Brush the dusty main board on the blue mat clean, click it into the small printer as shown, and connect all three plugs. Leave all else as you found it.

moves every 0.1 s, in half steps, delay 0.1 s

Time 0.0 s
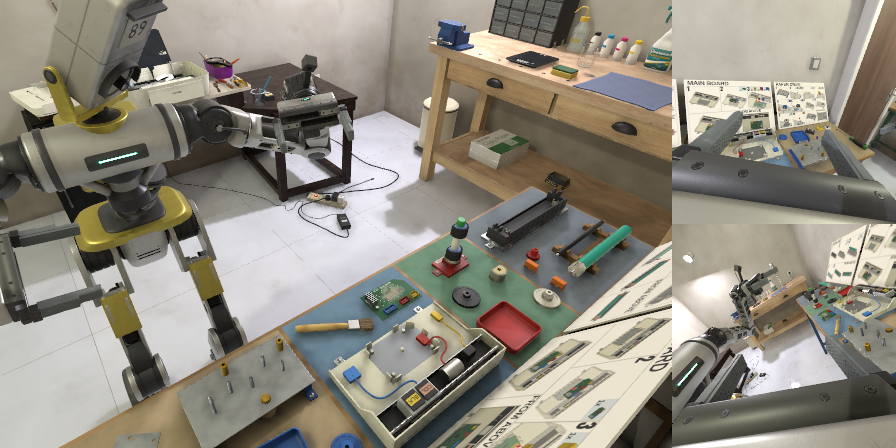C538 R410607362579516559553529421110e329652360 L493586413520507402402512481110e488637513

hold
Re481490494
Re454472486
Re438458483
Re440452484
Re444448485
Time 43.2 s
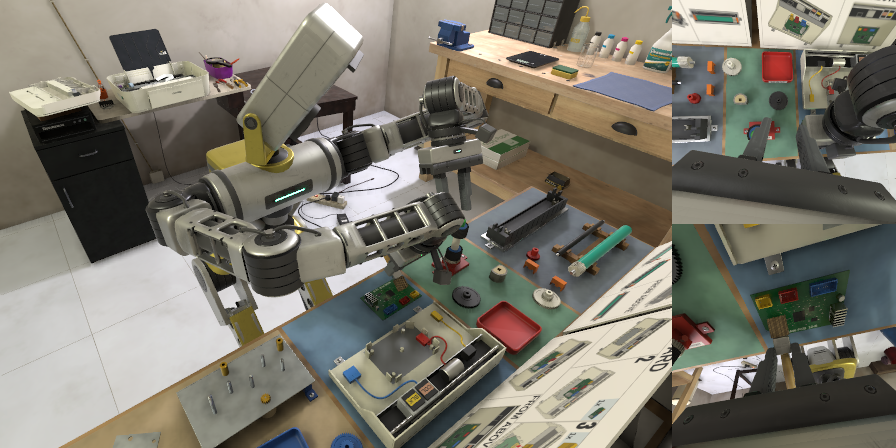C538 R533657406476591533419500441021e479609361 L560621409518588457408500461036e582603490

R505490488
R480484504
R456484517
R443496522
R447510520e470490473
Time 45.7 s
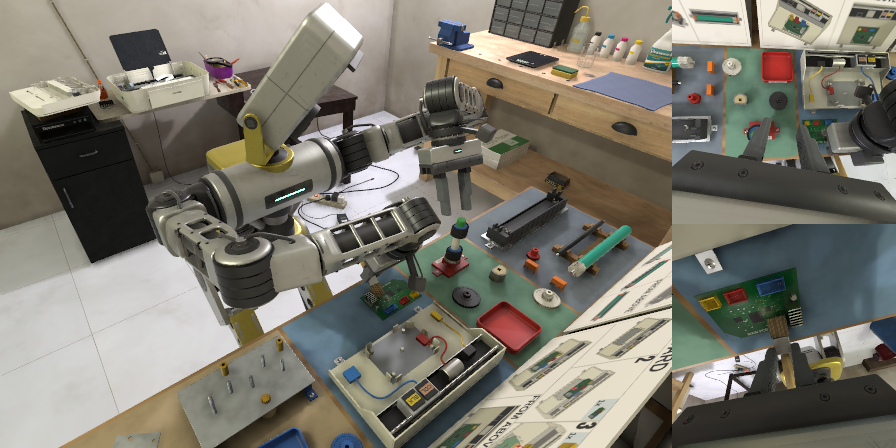C538 R520657401472591531419495441021e470606354 L560621409518588457408500461036e582603490

R514504481
R514502481
R513496482
R508488485
R498474490503500497500
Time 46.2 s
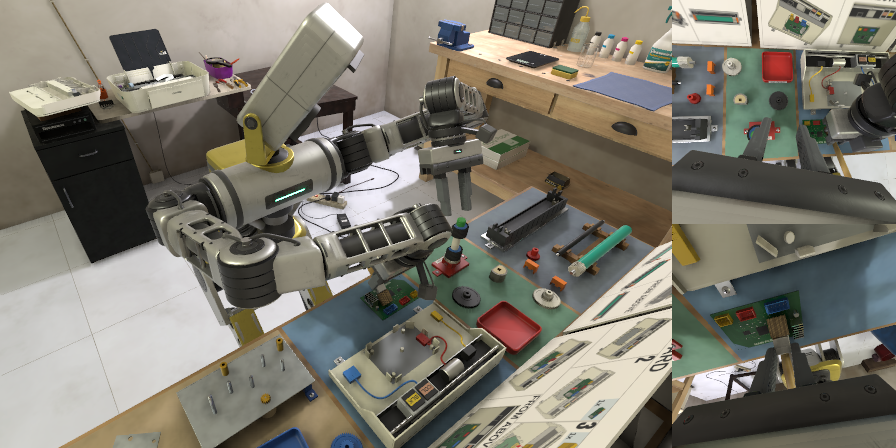C538 R524656396472591530419495441021e471607354 L560621409518588457408500461036e582603490

R485464492502500494500
R470468492502500494500
R463478494504500496500
R476488497
hold
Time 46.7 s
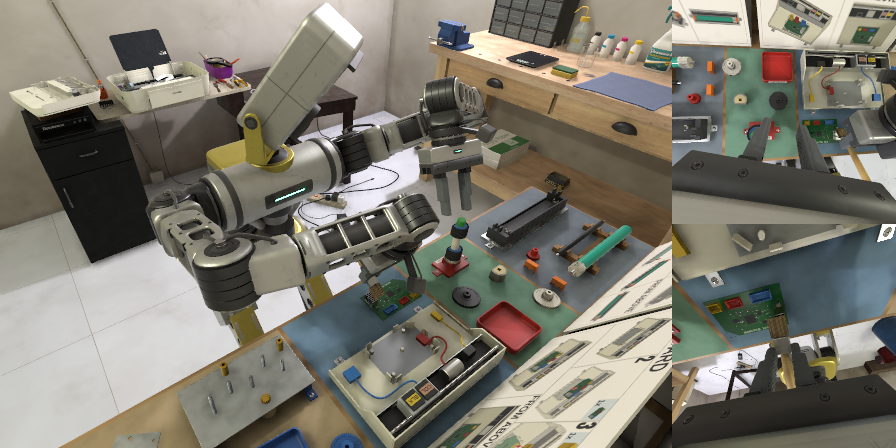C538 R517649394476591533419500441021e465604350 L560621409518588457408500461036e582603490

R500500500
hold
hold
R496502496498494496500
R491502492498486490500
R484504485495474485500
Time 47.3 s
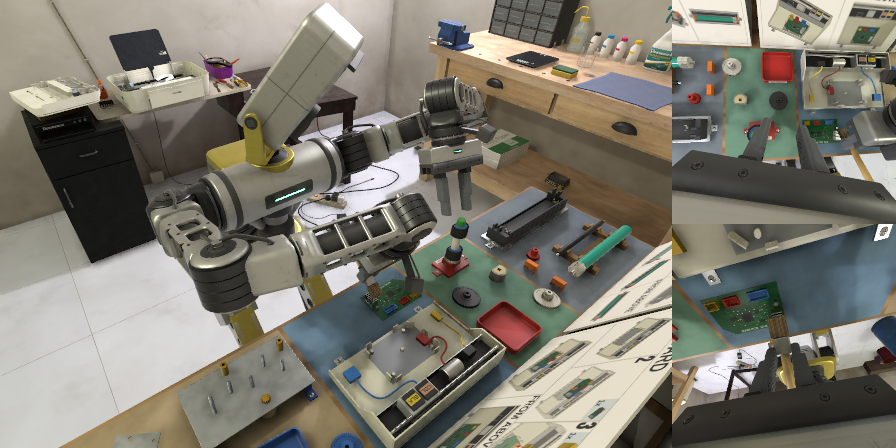C538 R517649394476592532420500440021e463604350 L560621409518588457408500461036e582603490

R479506481492466479500
R476508479489462477500
R476508476489460477500
R477508474490460475500
R479508473490460475500
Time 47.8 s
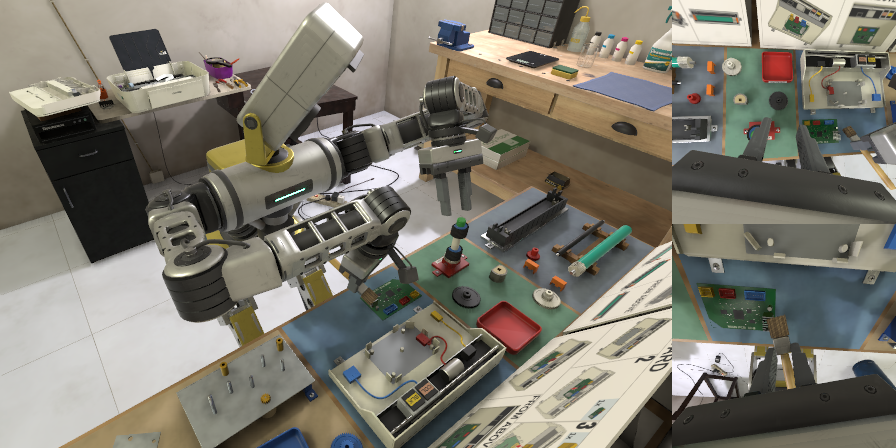C538 R511651389486597519443507418021e456603345 L560621409518588457408500461036e582603490

R480508471490460475500
R483510471489458477500
R484510470489460477500
R485510471489460477500
R487510470491460476500
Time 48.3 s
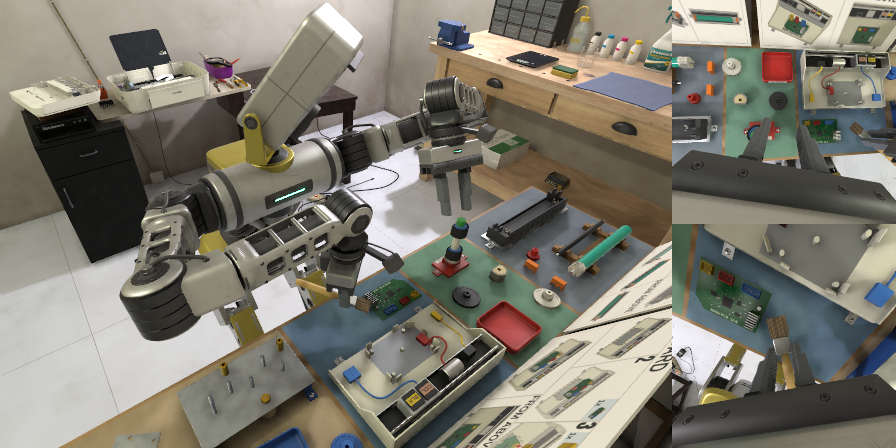C538 R506653381504600507479507402021e443606340 L560621409518588457408500461036e582603490

R488512471491462476500
R491520476492470482500
R496528483493478486500
R498536490497488495500
R498534496500496497500
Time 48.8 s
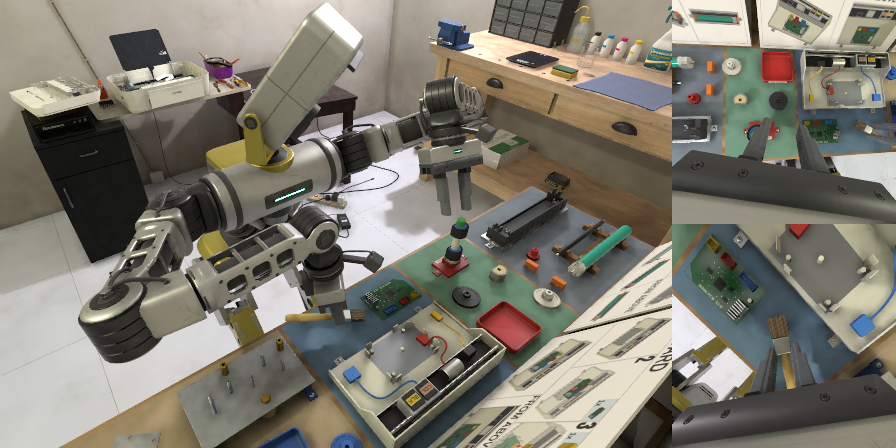C538 R504658375521598503511500401021e431612336 L560621409518588457408500461036e582603490

R500526500
R500516500
hold
hold
R500500500
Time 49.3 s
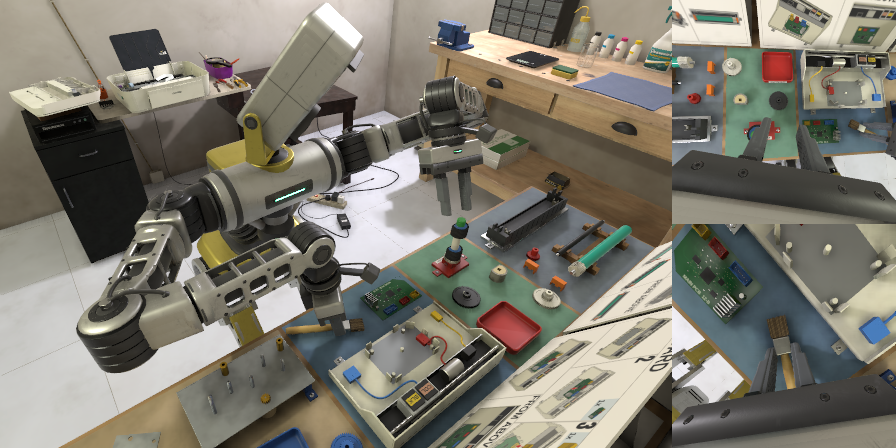C538 R504664374522598503513500401021e430616335 L560621409518588457408500461036e582603490

hold
R500500500500500500510
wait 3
R500498500
R497484500e496484502
R496468499
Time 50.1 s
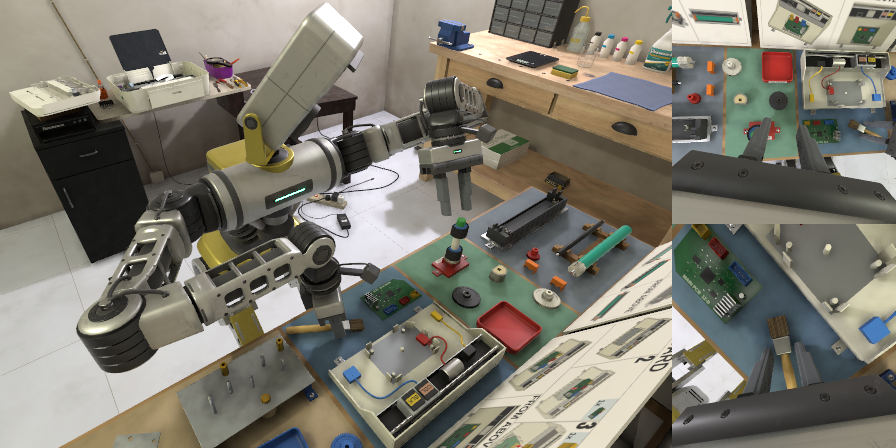C538 R504664374522598503513500401031e430616335 L560621409518588457408500461036e582603490

R505456494499496501500
R521454489499490504500
R550466483499484507500
R575482478498478509500
R589494475496474510500
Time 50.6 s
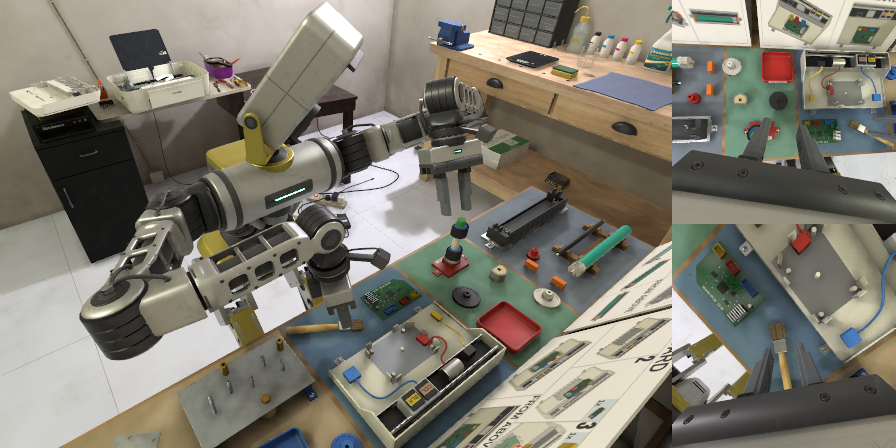C538 R508654372519598504519500402031e434610337 L560621409518588457408500461036e582603490

R592498472495474509500
R592500472495474509500
R588500473495476509500
R571504480496480507500
R550508486498486506500
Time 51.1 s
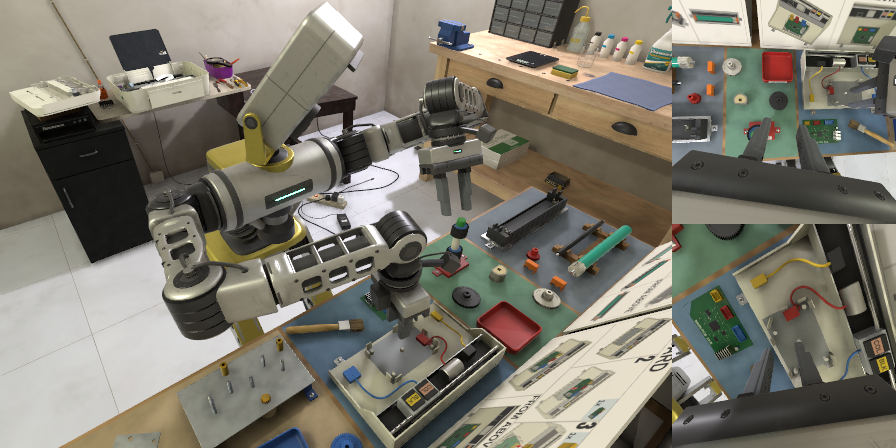C538 R532653365509600504541500409031e458609345 L560621409518588457408500461036e582603490

R526510491
R510508498499498499500
hold
R500502500
hold
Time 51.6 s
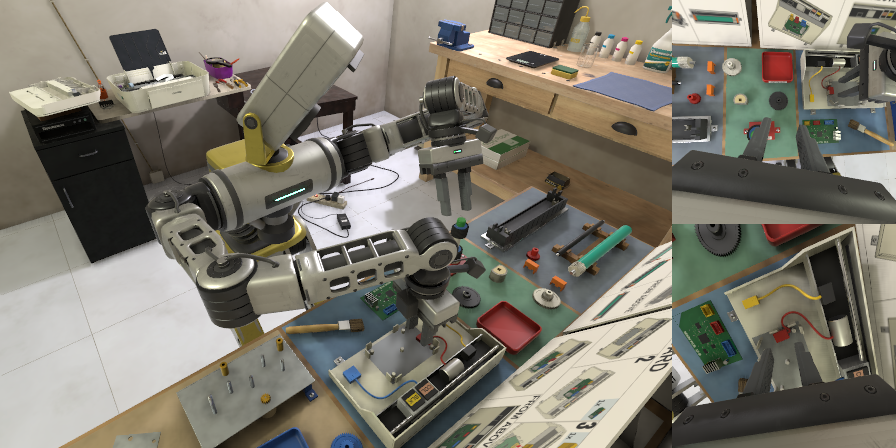C538 R539654363506600503547500412031e465610349 L560621409518588457408500461036e582603490

hold
hold
R503508503499502504500
R504516504496504507500
R504520504
R501520501
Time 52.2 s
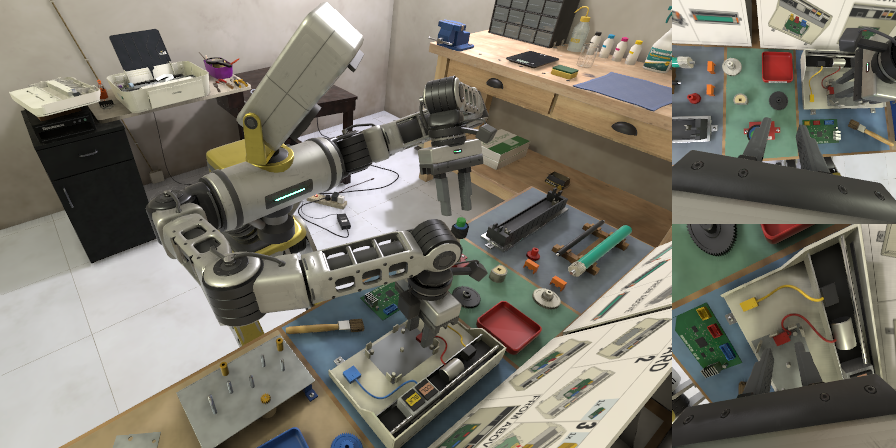C538 R539657364503600502546500411031e467611350 L560621409518588457408500461036e582603490

R500520500
R500518500
R500514500
R500510500
R500506500
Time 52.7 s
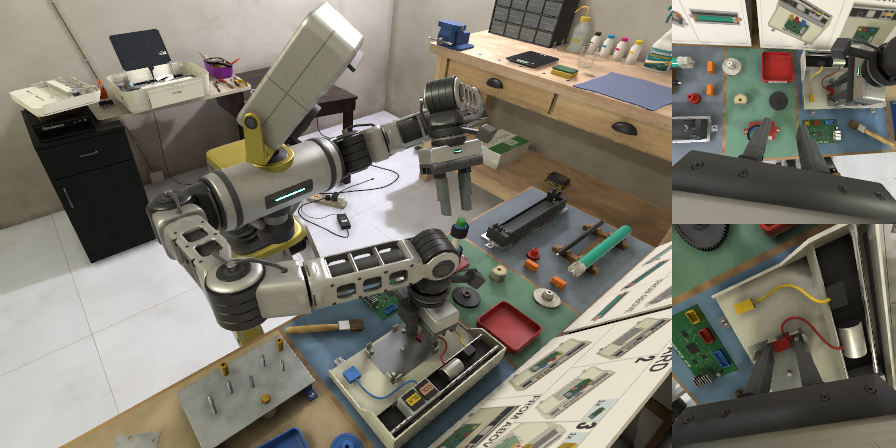C538 R540661364503600501546500411031e467613350 L560621409518588457408500461036e582603490

hold
hold
hold
R500500500500500500488
hold
hold
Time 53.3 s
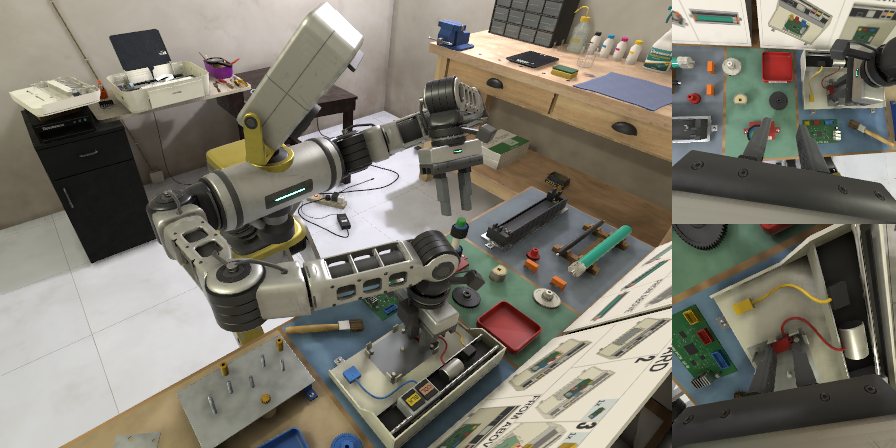C538 R540662364503600501546500411022e467613350 L560621409518588457408500461036e582603490

hold
R500498500500500500495
R497494500
R494486500
R496478502
R502476504500498500500
R507478507500496500500
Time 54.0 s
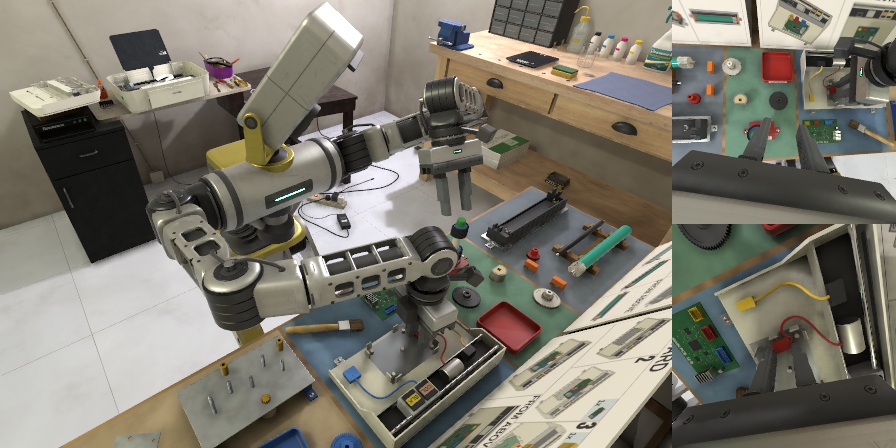C538 R539659364503600501546500411022e467612349 L560621409518588457408500461036e582603490

R520484510500494500500
R532490515500494500500
R538500515500494500500
R536506513500494500500
R526516510500496500500
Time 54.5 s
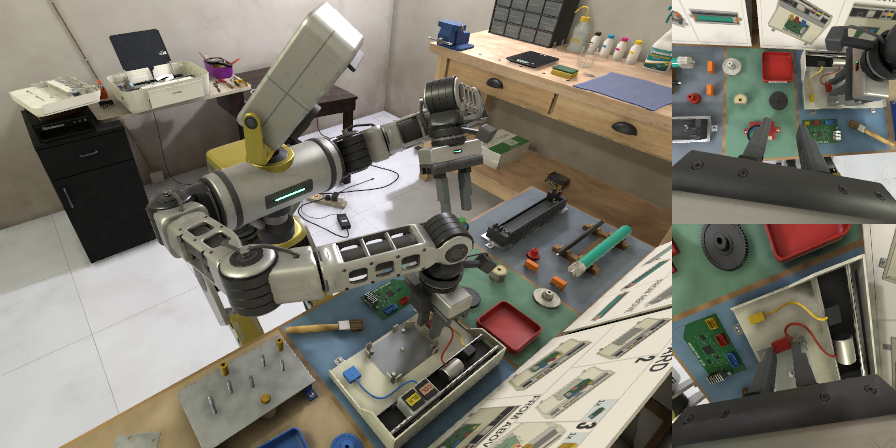C538 R545655367503600502550500413022e473610355 L560621409518588457408500461036e582603490

R516522506
R506520502
hold
hold
hold
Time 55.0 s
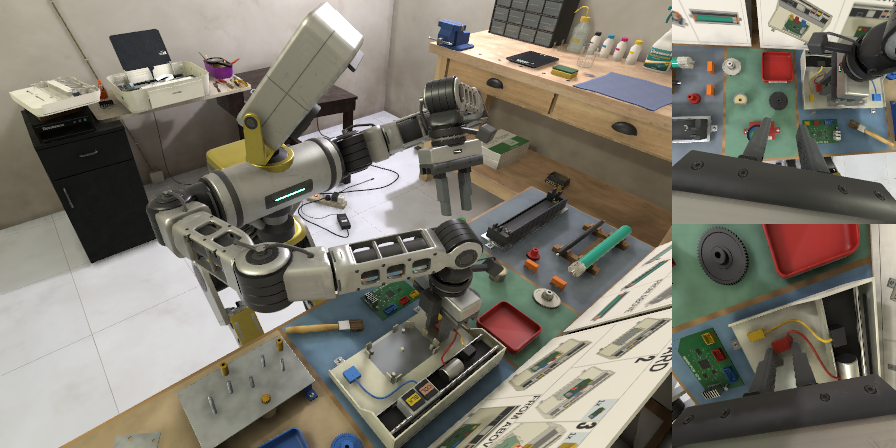C538 R549660368503600502552500414022e476612357 L560621409518588457408500461036e582603490

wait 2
R500504500500504500500
R499508499500508500500
R497510500500508500500
R499508501500506500500
R500506500
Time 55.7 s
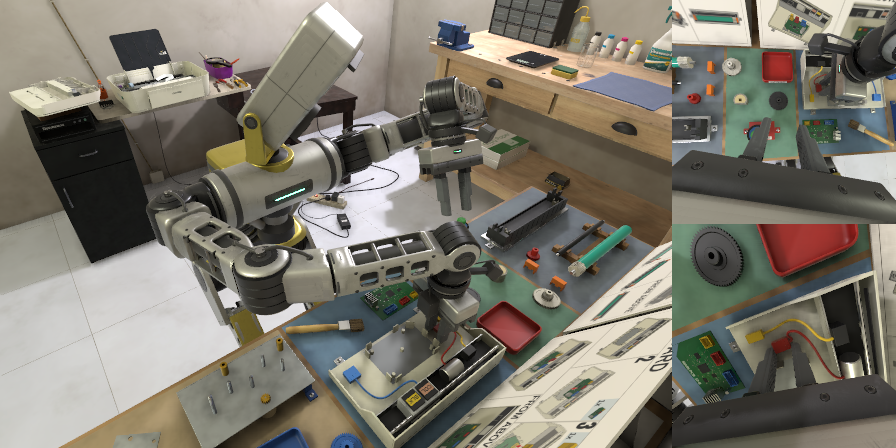C538 R548661368503600502547500412022e476613357 L560621409518588457408500461036e582603490

hold
hold
hold
R501500501500500500510
R501500501500500500508
hold
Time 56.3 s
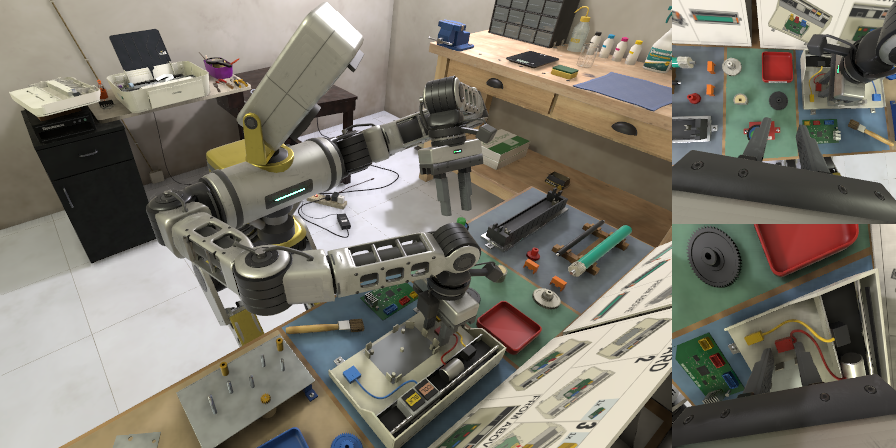C538 R549661368503600502547500412032e476613357 L560621409518588457408500461036e582603490

hold
R499492499
R499482499
R495470503501506499500
R489464509500514497500
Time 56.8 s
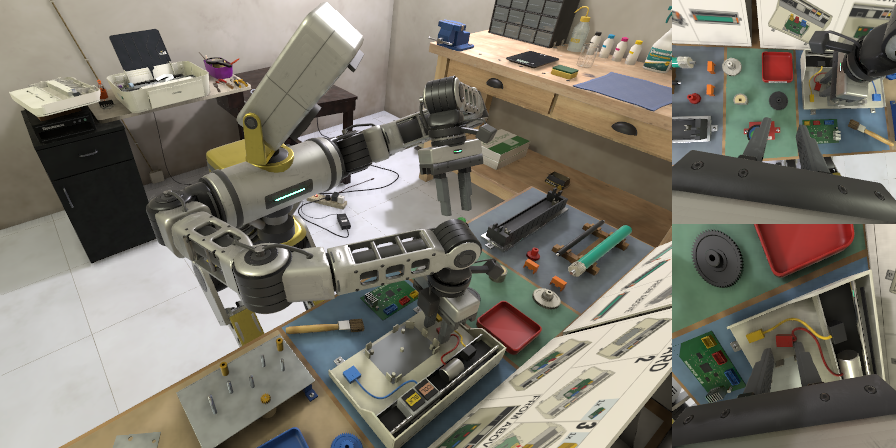C538 R548659368503600502546500411030e476612357 L560621409518588457408500461036e582603490

R481468515498526493500
R473482521497536492500
R466492526498544490500
R464496529499548489500
R465496530499548489500
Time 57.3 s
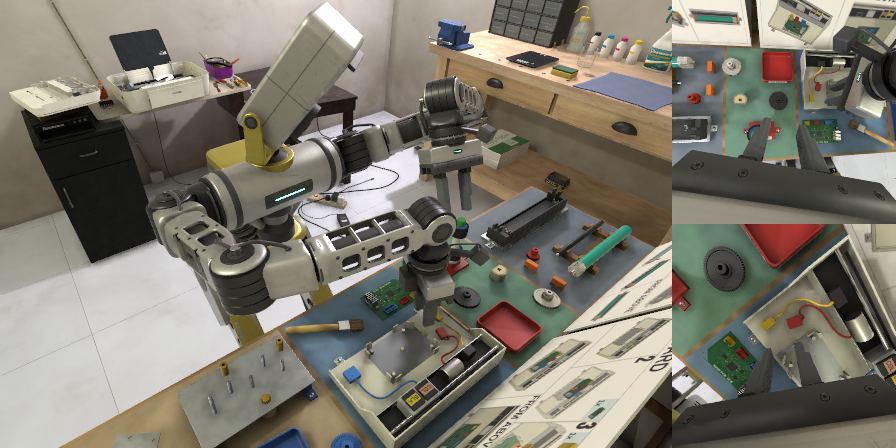C538 R542653374510599498518496402030e469608352 L560621409518588457408500461036e582603490

R465496530496548489500
R464496529496550489500
R464496529499550489500e480474496
R465496528499550489500
R465498530498548490500
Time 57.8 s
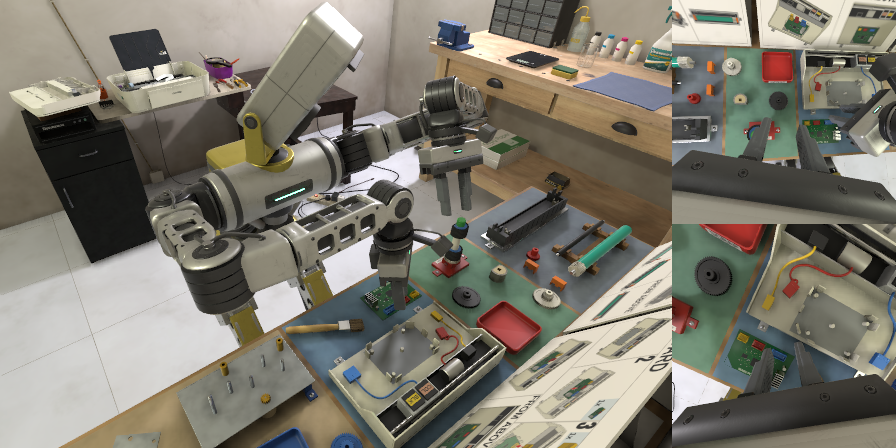C538 R532652382519598489472494404030e462603349 L560621409518588457408500461036e582603490

R465498530498548490500
R464496529498550490500
R465496528499550489500
R466496529498548487500
R470500524498542490500
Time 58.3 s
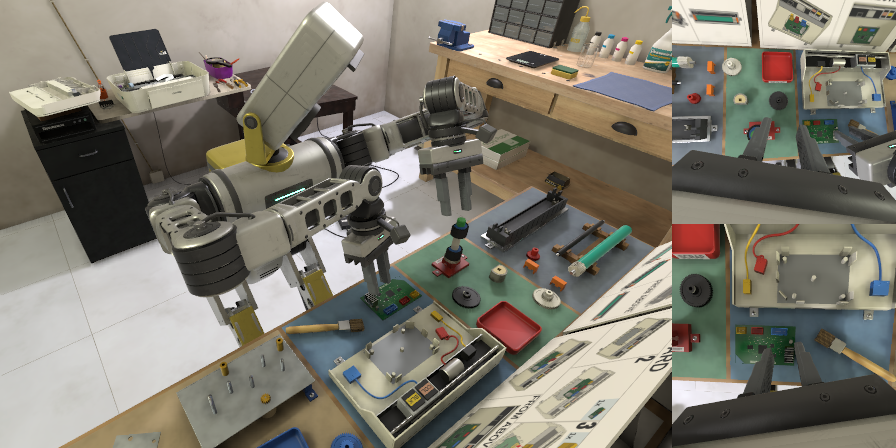C538 R523651389521595478433498426030e460597350 L560621409518588457408500461036e582603490

R478504518498532493500
R489508509500520497500
R496508502
R500506500
hold
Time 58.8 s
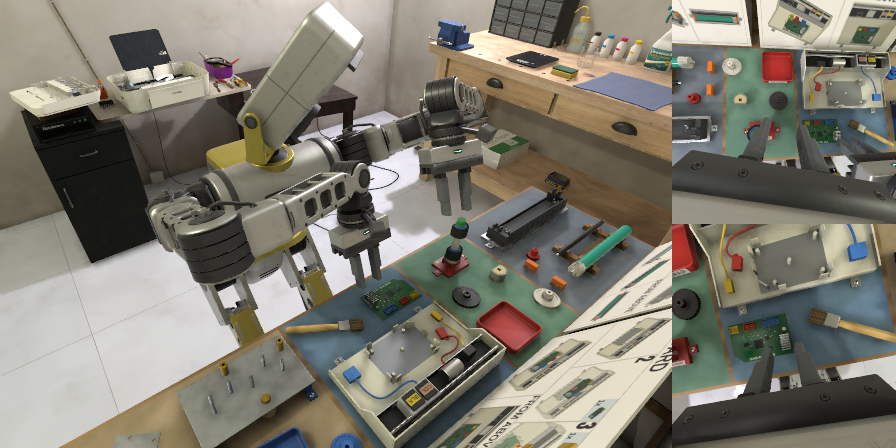C538 R519653393520594472419500441030e461594353 L560621409518588457408500461036e582603490

hold
hold
R501514496500500500508
R504526493
R505536491
R506538490
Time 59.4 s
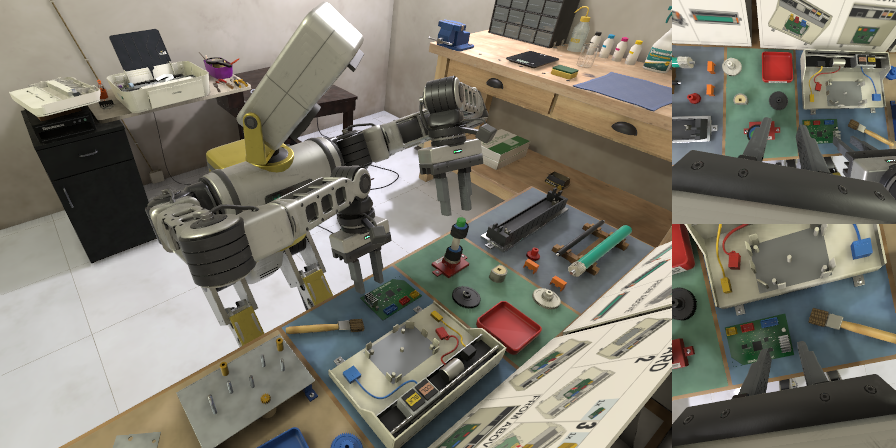C538 R519656392520594472419500441038e462595352 L560621409518588457408500461036e582603490

R505532491
R505522494
hold
hold
R500500500
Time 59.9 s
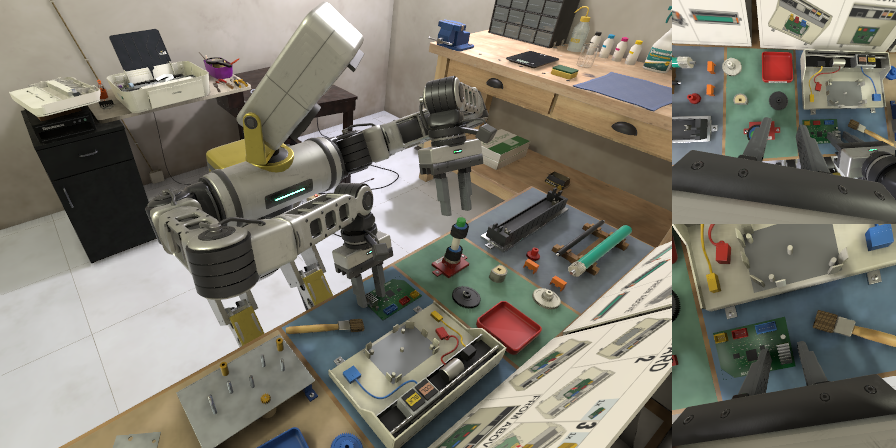C538 R521663390520594472419500441038e463599351 L560621409518588457408500461036e582603490

hold
R500500500500500500462
hold
hold
hold
R500498500
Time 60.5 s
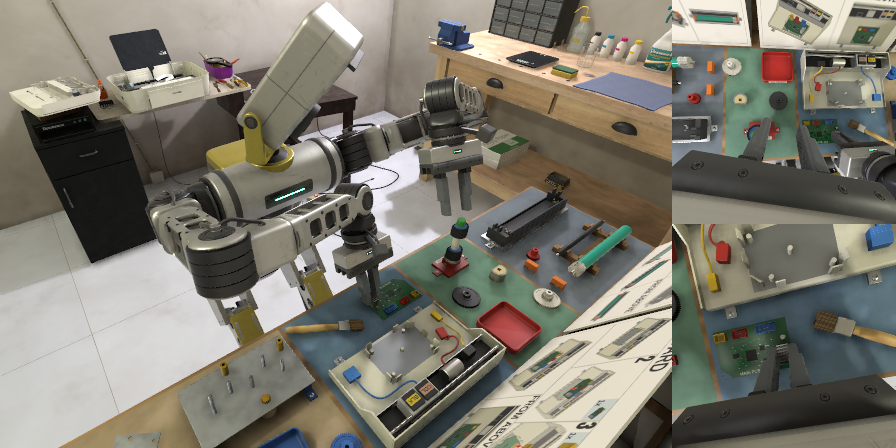C538 R521663390520594472419500441014e463599351 L560621409518588457408500461036e582603490

R500486500
R500470497
R499458486
R500454470
R501464448
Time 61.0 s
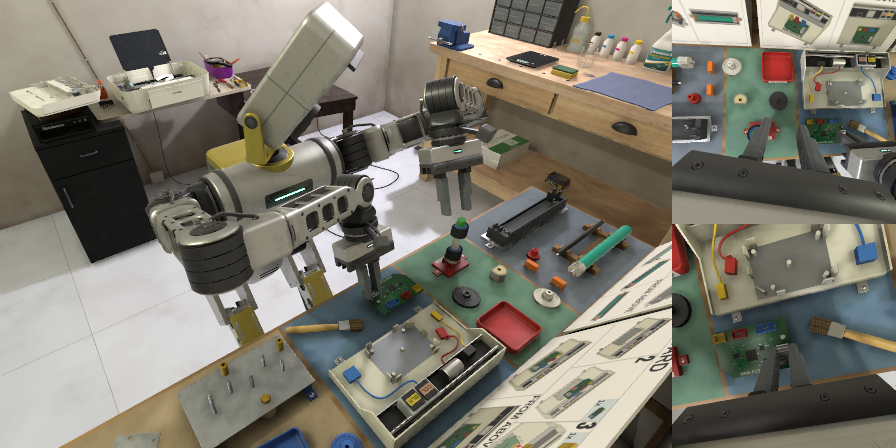C538 R520656388520594472419500441014e461597351 L560621409518588457408500461036e582603490

R500480428
R498492415
R499496411
R499498414
R499498419
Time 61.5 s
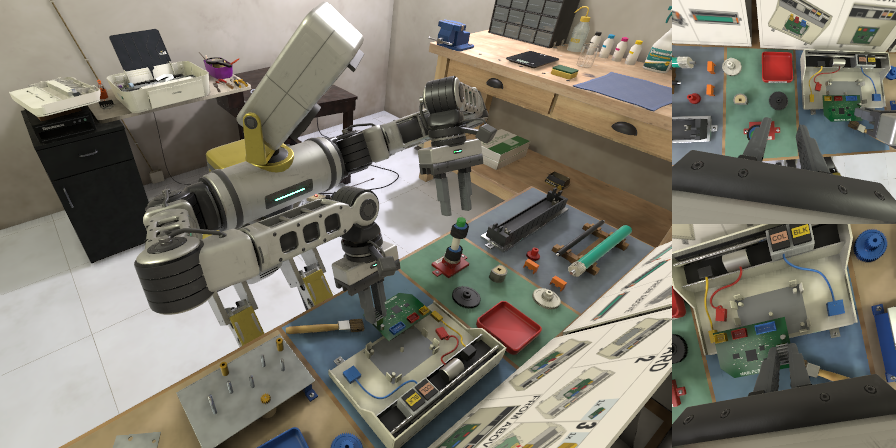C538 R520652368520594473419500441014e450598344 L560621409518588457408500461036e582603490

R500502436
R503506457e484504494
R503508479
R502504491
R501502499
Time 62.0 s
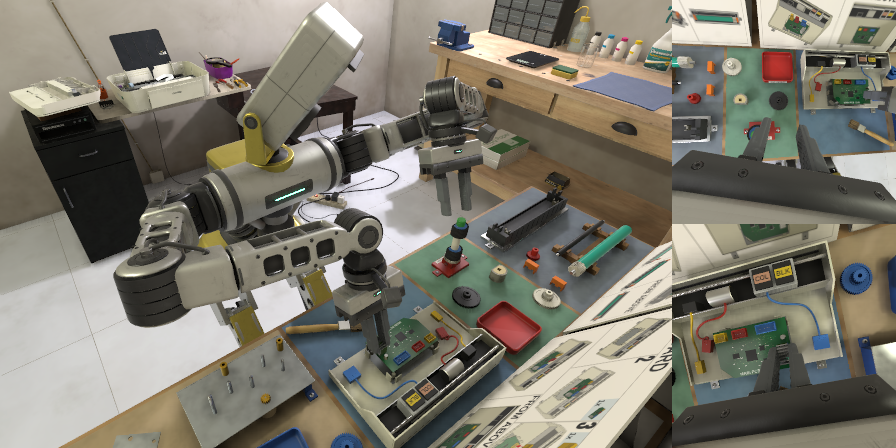C538 R520653355520594473419500441014e443601341 L560621409518588457408500461036e582603490

hold
hold
R500500500
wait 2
R501506501500498500500
R501510501
R501512501
R501512501
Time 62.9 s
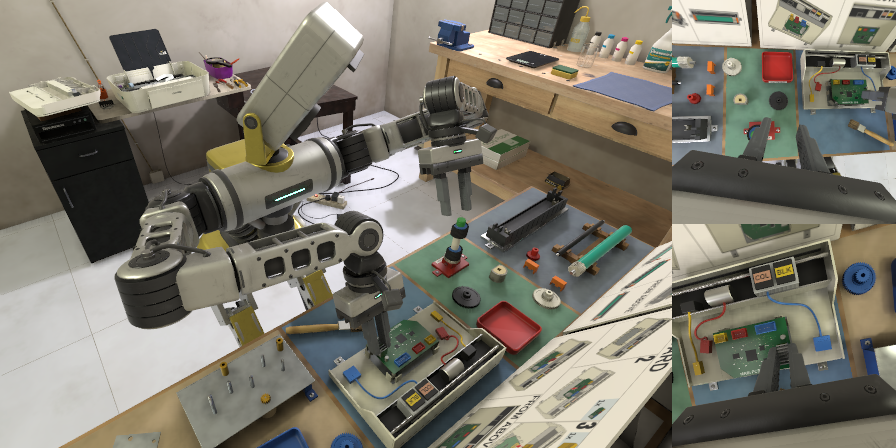C538 R521654355520594473420500440014e444601341 L560621409518588457408500461036e582603490

R500512500
R500510500
R500506500
R500504500
R500504500
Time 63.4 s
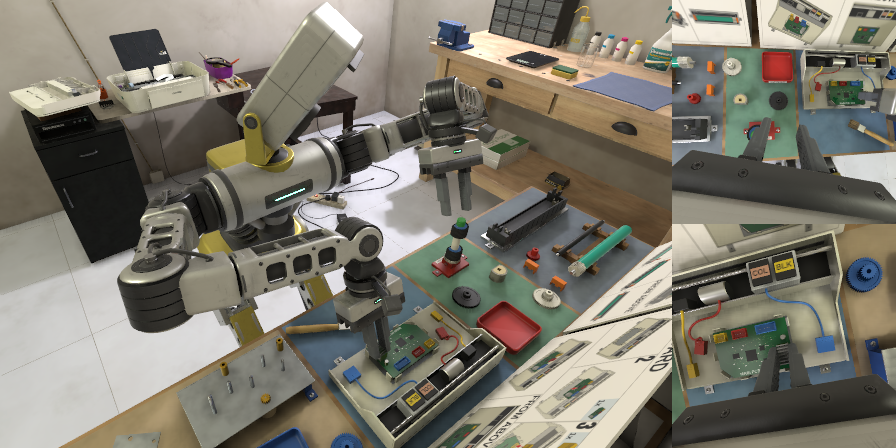C538 R521657355520594473420500440014e444603341 L560621409518588457408500461036e582603490

hold
R500500500499500501500
hold
hold
R500500500500500500512
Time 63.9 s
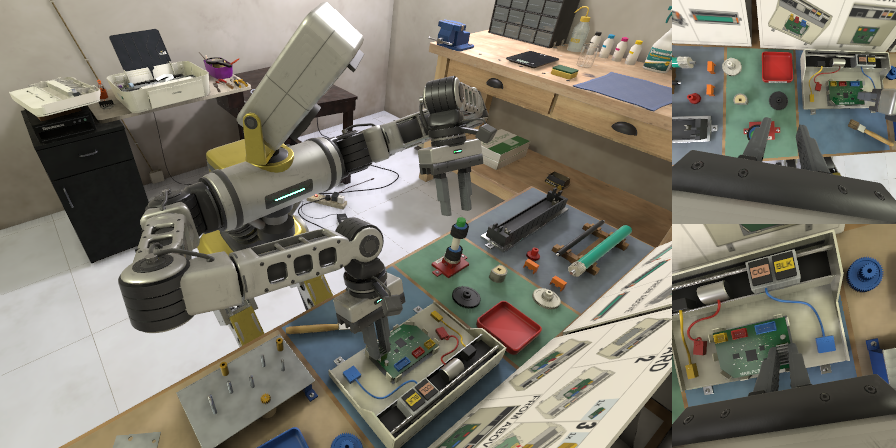C538 R521657355520594472420499440014e444603341 L560621409518588457408500461036e582603490

hold
hold
hold
R500498500
R500482500
R500468500
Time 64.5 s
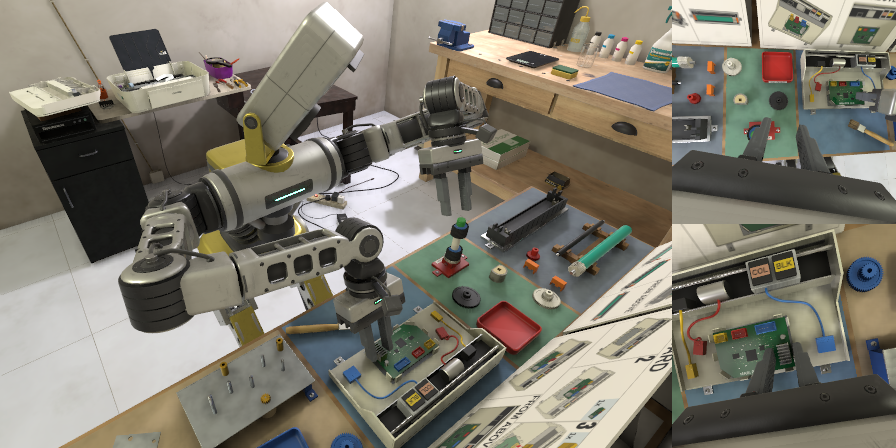C538 R521657355520594472420500440026e444603341 L560621409518588457408500461036e582603490

R509472502
R519488506
R542498513
R556504518
R548516515
